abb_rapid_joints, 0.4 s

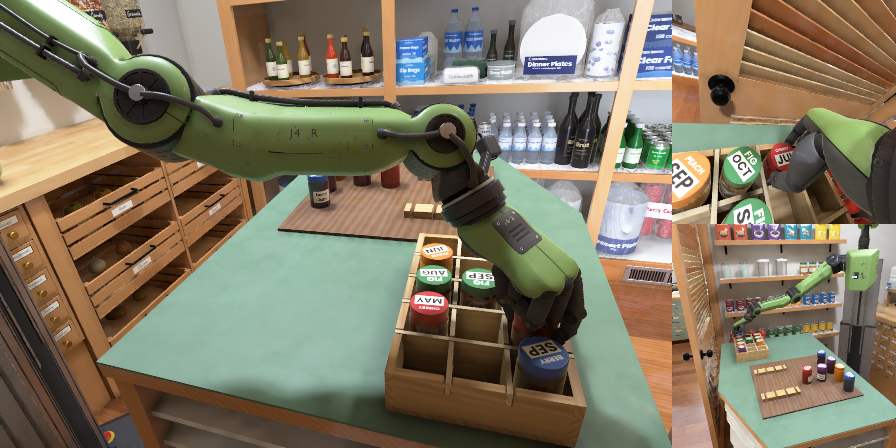R joints 38 40 39 -58 66, 542 -643 974, 14 -1 -99, 12 -99 2, 23, tips 16 22 124, 15 74 126, 7 45 63, -10 43 56. Torso joints 859. Base. Camera 204 -860 1293, 40 79 -46, 87 -48 -8
MoveAbsJ [37.5,39.8,39.1,-58.3,66.1], vmax, fine, tool0;
g_MoveTo 22.6;
Set_thumb [16.1,21.9,124.1];
Set_index [15.5,74.2,125.5];
Set_middle [6.6,44.9,62.8];
Set_ring [-10.0,42.6,56.1];
Set_torso [858.5];
Set_base [0.0,0.0,0.0];

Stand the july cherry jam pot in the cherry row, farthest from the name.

MoveAbsJ [37.5,39.7,39.2,-58.5,66.1], vmax, fine, tool0;
g_MoveTo 27.8;
Set_thumb [16.5,17.9,124.1];
Set_index [16.1,78.2,125.3];
Set_middle [6.6,45.4,62.9];
Set_ring [-10.0,42.6,56.0];
